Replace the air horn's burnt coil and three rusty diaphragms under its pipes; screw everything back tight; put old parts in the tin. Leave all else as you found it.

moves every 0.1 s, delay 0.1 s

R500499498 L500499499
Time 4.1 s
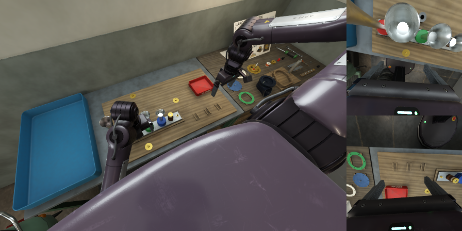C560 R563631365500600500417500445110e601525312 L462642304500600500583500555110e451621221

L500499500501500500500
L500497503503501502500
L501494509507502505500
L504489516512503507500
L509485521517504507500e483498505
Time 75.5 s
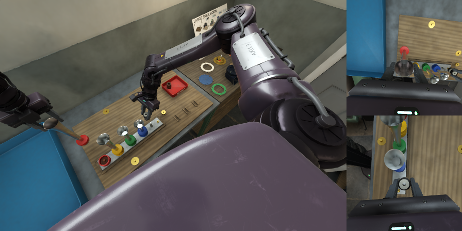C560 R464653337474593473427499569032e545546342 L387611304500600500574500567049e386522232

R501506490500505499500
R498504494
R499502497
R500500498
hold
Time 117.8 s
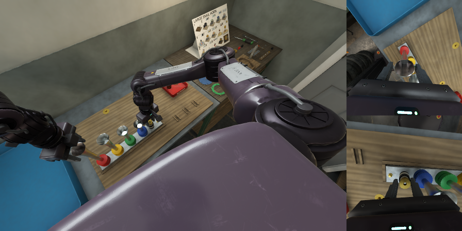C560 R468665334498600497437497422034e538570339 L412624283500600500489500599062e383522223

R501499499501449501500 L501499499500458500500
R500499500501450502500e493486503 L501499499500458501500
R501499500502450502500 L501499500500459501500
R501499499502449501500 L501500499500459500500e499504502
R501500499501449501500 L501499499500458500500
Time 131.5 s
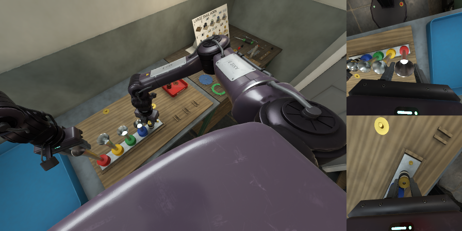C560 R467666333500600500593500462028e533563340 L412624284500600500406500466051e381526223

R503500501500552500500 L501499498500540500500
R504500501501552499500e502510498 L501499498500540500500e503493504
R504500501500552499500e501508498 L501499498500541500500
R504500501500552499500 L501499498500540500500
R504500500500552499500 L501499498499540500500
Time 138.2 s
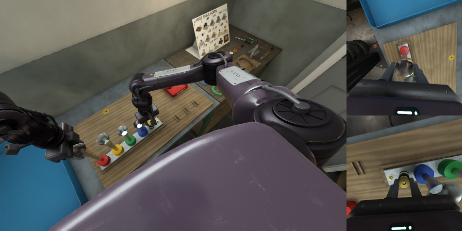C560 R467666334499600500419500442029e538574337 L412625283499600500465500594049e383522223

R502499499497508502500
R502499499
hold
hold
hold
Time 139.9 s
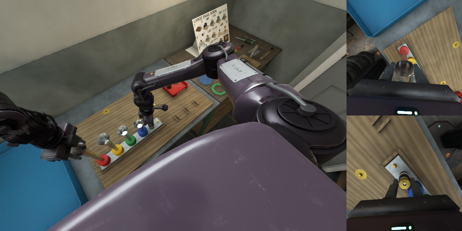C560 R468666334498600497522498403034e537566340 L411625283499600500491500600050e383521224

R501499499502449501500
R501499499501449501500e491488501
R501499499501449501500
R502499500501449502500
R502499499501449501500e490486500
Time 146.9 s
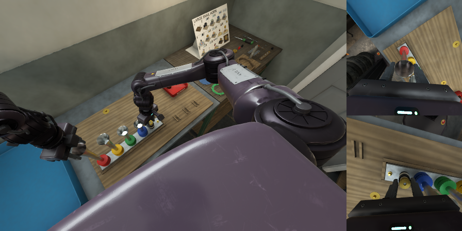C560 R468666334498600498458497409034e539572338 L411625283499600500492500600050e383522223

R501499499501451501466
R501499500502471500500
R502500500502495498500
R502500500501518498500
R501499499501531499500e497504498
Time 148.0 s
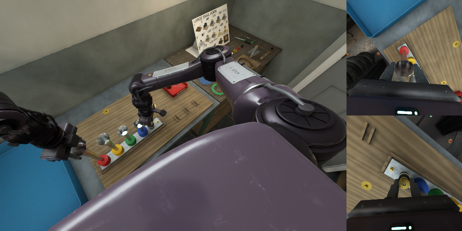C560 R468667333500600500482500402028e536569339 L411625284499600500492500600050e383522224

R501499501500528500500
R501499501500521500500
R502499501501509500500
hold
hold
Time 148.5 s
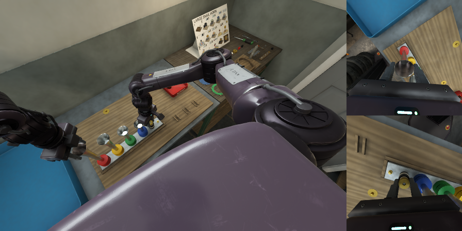C560 R468667333500600500457500410029e537571338 L411625284499600500492500600050e383522224

R502499501500516500500
R502499501500529500500
R502499501500521500500
R502499500501508500500
hold
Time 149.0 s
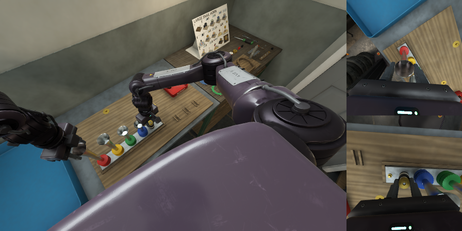C560 R468667333500600499435500424029e537573338 L411625284499600500492500600050e383522224

hold
R502500500500521500500
R502500500500538500500e500505498
R502500500500527500500
hold
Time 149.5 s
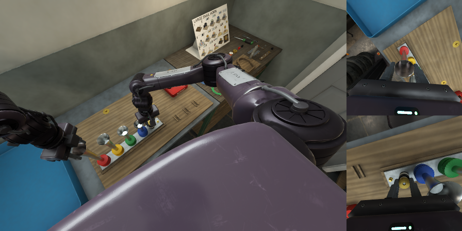C560 R468667333500600500416500447027e538575337 L411625284499600500492500600050e383522224

hold
hold
R502499500500502500510 L502499499500501500512
R502499500500502500507
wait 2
L502499499
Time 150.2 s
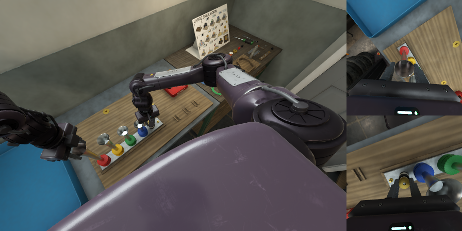C560 R468667333500600499412500452029e538575337 L412625283500600500493500600054e383522224

L501499499500501500500
R501494500 L501493499
R503484502 L500483500500501500500
R509480506e506483507 L503476502500505500500
R517484513e512479508 L508473507500511500500
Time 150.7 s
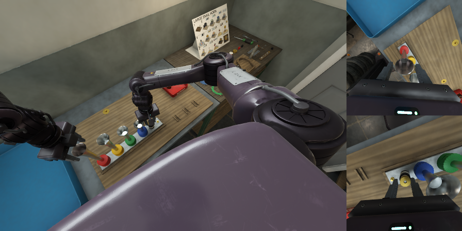C560 R468664334500600499411500453035e539573338 L412621283500600500494500600062e383520222

R517491512500489500500e509478507 L516478513500515500500
R509497506500469500500e500484504 L524488519500517501500
R502499501500456500500e495490502 L527500521500517500500
R500500499500453500500 L525510520500517500500
R500499499500452500500 L520517515500516500500
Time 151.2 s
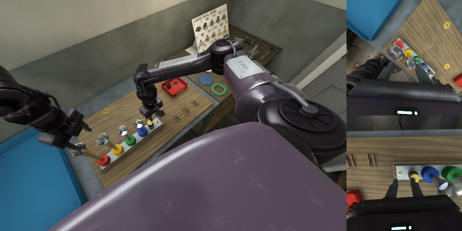C560 R473659339500600500430500429034e542564341 L419613291499600500519500598062e388514231

R500499499500452500500e493489502 L512519509500513500500
R501499498500452500500 L506517504501509500500
R500499498500452500500 L502512500501506500500
R500499498500452500500 L500506499500504500500
R500499499500452500500 L500503499
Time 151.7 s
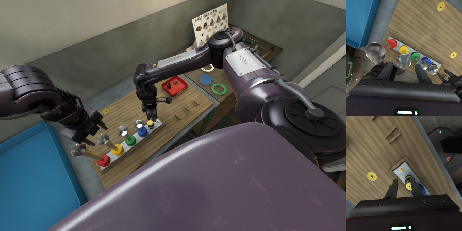C560 R473659338500600500524499403034e540558342 L427622297499600500543500590062e392517241

R501499499500452500500 L501501499
R501499499500452500500
R500499499500453501500
R501499499500453501500
R501498501502461500482e493489500
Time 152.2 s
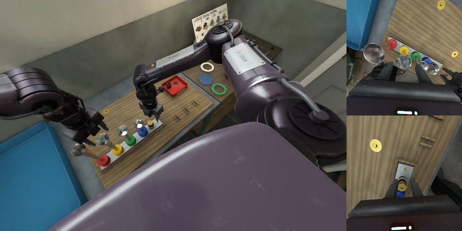C560 R473659338500600500592500460034e538554342 L427623297499600500544501590062e392518241

R501498503504476501500
R501497504505484502500
R502496506507486502500
R502495508508485502500
R502496508508484503500
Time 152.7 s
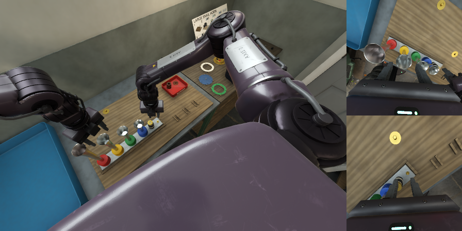C560 R474658340498600506600502507034e538549342 L427623297499600500544501590062e392518242

R501496507508484503500
R502496507508484503500
R502495507507484503500
R502495507507485502500
R502496506508485503500e513500501
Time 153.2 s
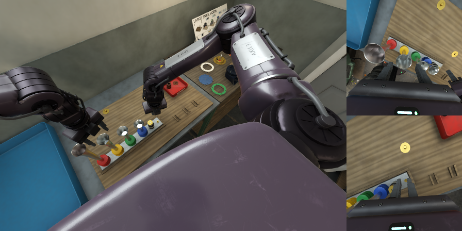C560 R474656345489598519593504537016e544546343 L427623297499600500544501590062e392518242

R502496506508484503500e518504500
R502496506507485502500e515502499
R501497504506488502500e512502498
R501498503504493502500e509502498
R501499500501497501500
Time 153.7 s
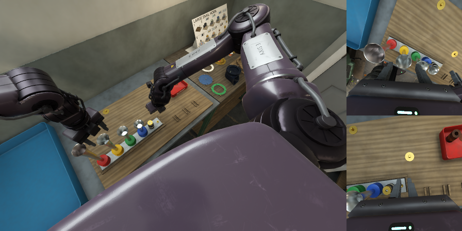C560 R475655349477594527578500563016e552546342 L427623297499600500544501590062e392518242

R500498499500499500500
hold
hold
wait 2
L499500498
hold
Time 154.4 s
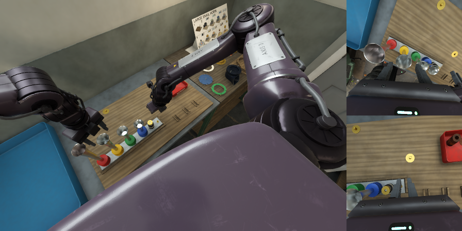C560 R475654350475593528575500566016e554546342 L427623297499600500544501590062e392518241

hold
hold
L500510497501508499500
L500520497501515499500
L499523498500515500500
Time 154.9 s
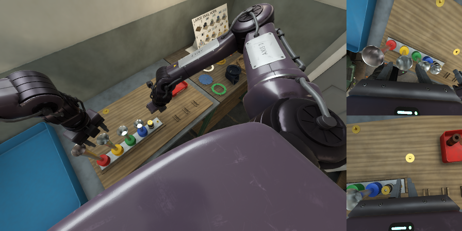C560 R475654350475593528575500566016e553546342 L426626296500600500551500586062e391519241

L500520499500513500500
L500511499
L501503499500502500500
hold
L500499498500500500460
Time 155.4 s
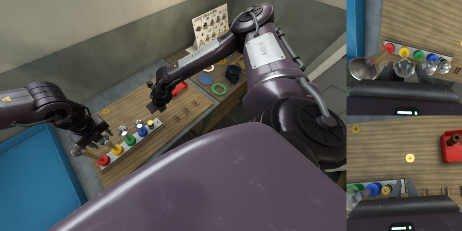C560 R475654350475593528575500566016e554546342 L426633297500600500564500577062e392522244

L500499498501500500460
L500499499501500500460
hold
L499499498499500500460
L499499498499500500490
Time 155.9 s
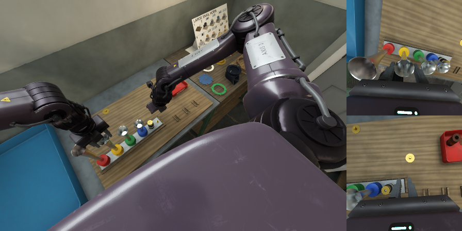C560 R475654350475593528575500566016e554546342 L426633297500600501564499577050e391522244

L499499498500496501490
L499499498500478501490
L499499498500458500500
L499499498499449500500
L499499498499448500500e497510501
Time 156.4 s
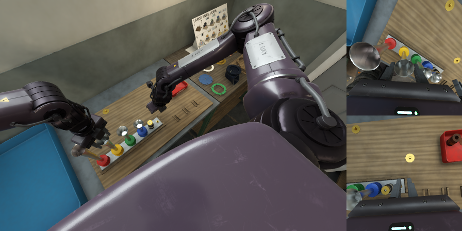C560 R475654350475593528575500566016e553546342 L426633297500600501526499597050e390525243

L499499498500448501500
L499499498499449501500
L499499498499449500500
L499499498500448500500
L499499497500448500500
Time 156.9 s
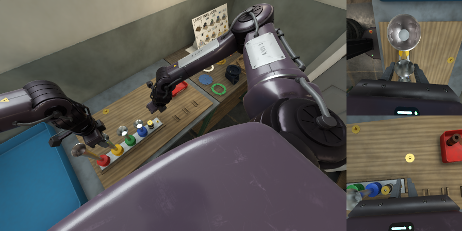C560 R475654350475593528575500566016e553546342 L426633297499600501441499581050e387531242

L499499497500448500500e498509500
L499499497500448500500
L499499497500449500500
L499499497500449500500e501499501
L499499497500448500500
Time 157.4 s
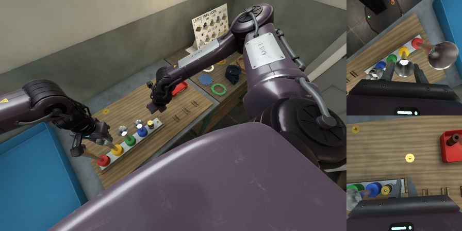C560 R475654350475593528575500566016e553546342 L426633296499600500401499485050e386537241

L499499497500448500500e500503501
L499499497500448500500e502497503
L500500497500448500500
L500500498500449500500e500503501
L500500498500449499500e502497502
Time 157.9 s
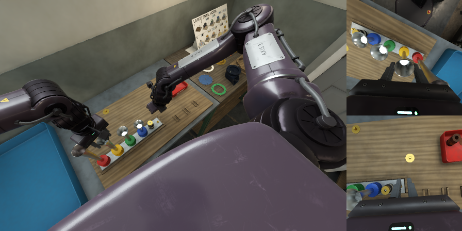C560 R475654350475593528575500566016e553546342 L426634296499600500460499409050e386537241

L500500498500448500500
L500500498500448500500e500499500
L500500498500449500500e500498500
L500500498500449500500
L500500498500448500500e500502501
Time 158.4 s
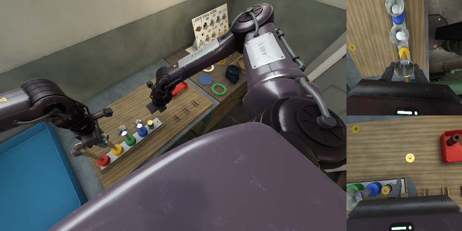C560 R475654350475593528575500566016e553546342 L426633297500600500554499416050e386536241

L499500498500448500500e501496501
L499500498500449500500
L499500498500448500500e500501500
L499500498500448500500e502496502
L499500498500449500500
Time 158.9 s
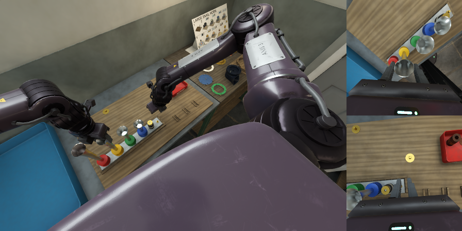C560 R475654350475593528575500566016e553546342 L426633297501600500600499500050e385536241

L499500498500452500511
L499500498500471500500
hold
hold
hold
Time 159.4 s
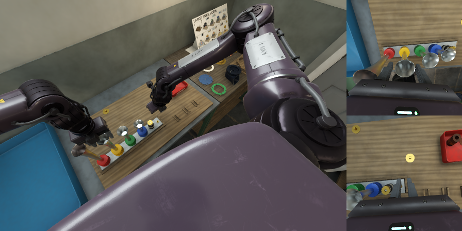C560 R475654350475593528575500566016e554546342 L426633296500600500585499553061e385538240

L501499499
hold
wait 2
L500499499500524500500e503494504
L500499499500547500500
L501499499500553500500
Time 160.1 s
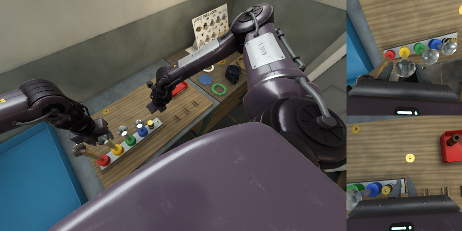C560 R475654350475593528575500566016e554546342 L426633297501600500596499529061e386537241

L501500498500554500500e505490505
L501500498500555500500
L500499499501554500500e505489504
L500499499501554500500
L500499498500554500500
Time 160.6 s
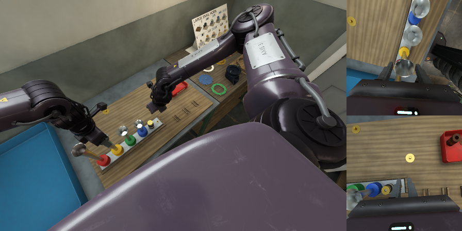C560 R475654350475593528575500566016e553546342 L426633296500600500580500440061e387531242

L500499498500554500500e508487506
L501499499500554500500
L501499499500554500500
L501500499500555500500e507489505
L500500499500554500500
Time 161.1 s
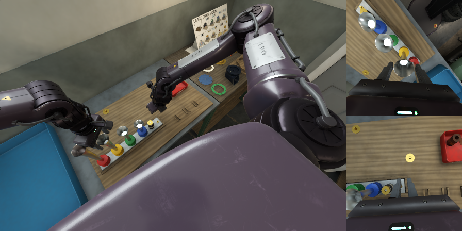C560 R475654350475593528575500566016e553546342 L426633296500600499478499402061e390525244

L500499499500554500500e503496502
L500499499500554500500
L500500498500554499500e501499501
L500499498500554499500e499500500
L500499499501554500500e499502500
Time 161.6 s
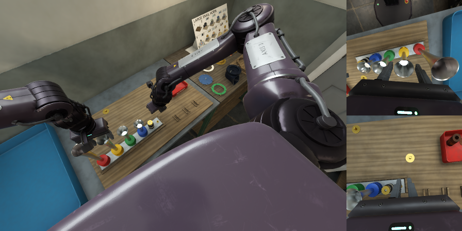C560 R475654350475593528575500566016e553546342 L426633296500600499405500470061e393521245

L500500499501554500500e500501501
L500500498500555500460e501500501
L500499499500555500460
L500499499500550500460e499501500
R500499499 L500499499500530500500
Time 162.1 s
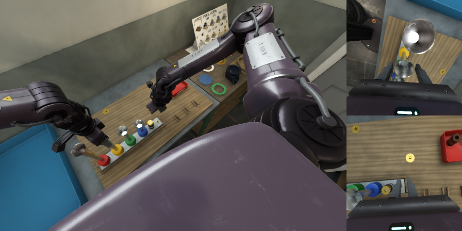C560 R475654350475593528575500566016e554546342 L426633297499600500426500567061e393520245

L500500498500505500460
L500500498500477500490
L500500498500455500490
L500500499500447500490
L500500499500445500500
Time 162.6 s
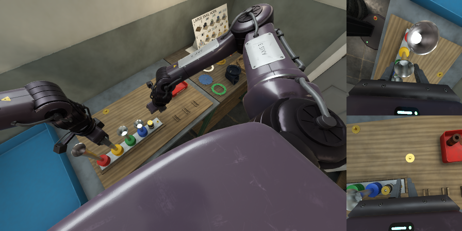C560 R475654350475593528575500566016e553546342 L426633296499600500415500552051e391524244

L500500499500445500500
L499500499500446500500e496511499
L499500499500446500500
L499500499500446500500e498509500
L499500499500445500500e499505500
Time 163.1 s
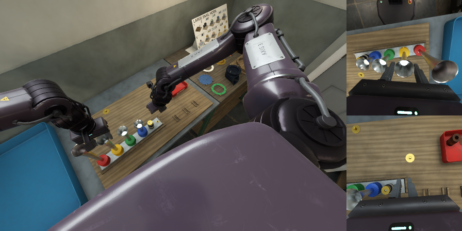C560 R475654350475593528575500566016e553546342 L426633297500600499417500444051e388531243

L499500499500445501500
L499500498500446501500
L498500498500446500500
L498500498500446500500e499507500
L498500498500445500500
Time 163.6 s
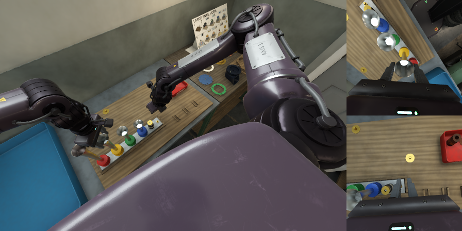C560 R475654350475593528575500566016e553546342 L426633297500600500497500400051e386536241

L499500498500445500500e501498501
L499500497499446500500e502494502
L499500497499446500500
L499500497499446500500e501500502
L499500497499446500500
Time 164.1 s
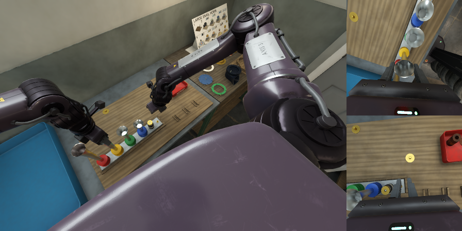C560 R475654350475593528575500566016e553546342 L426632297501600500590500457051e385536240

L499500497499446500500e499504500
L499500497500445500500
L499500497500449500511
L500500497500470500500
L500500497
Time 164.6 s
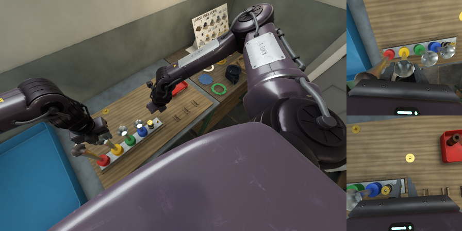C560 R475654350475593528575500566016e553546342 L426632297500600501586500550051e385539240

hold
hold
hold
hold
hold
hold
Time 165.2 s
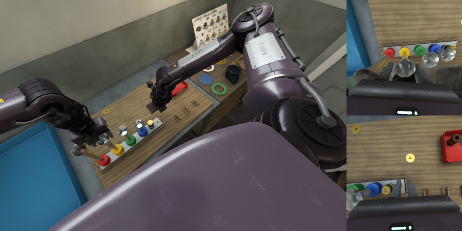C560 R475654350475593528575500566016e554546342 L426633296500600500585500552062e385539240

hold
L500499499500524500500e502494503
L500499499500547500500
L501499499500553500500e504491505
L501500498500554500500
L500500499500555500500e504490504
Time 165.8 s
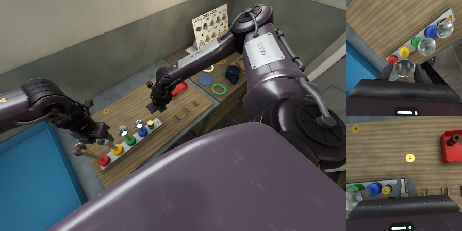C560 R475654350475593528575500566016e553546342 L426633297500600500599500489062e386537241

L500500498500554500500
L500499499500554500500e505488504
L500499499500554500500
L500499499500554500500
L501499498500554500500e506489505
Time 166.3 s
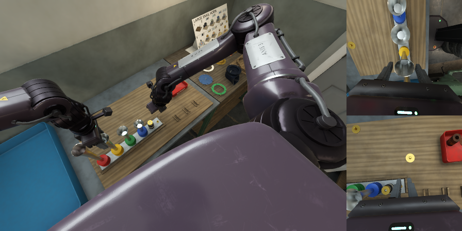C560 R475654350475593528575500566016e553546342 L426633297500600499540499408062e388530242

L500499498500554500500
L500499499500555500500e507488505
L501500499500554499500
L500499499500554499500e508487504
L500499498501554500500e506491503
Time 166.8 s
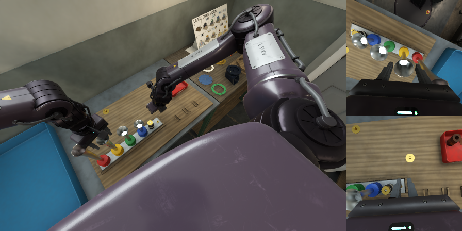C560 R475654350475593528575500566016e553546342 L426633297500600499440499420062e391524244

L500499498501554500500e503497502
L500500499500554500500e501500502
L500500499500554500500e500502502
L500499499500554500500
L500499499500554500460e500502501
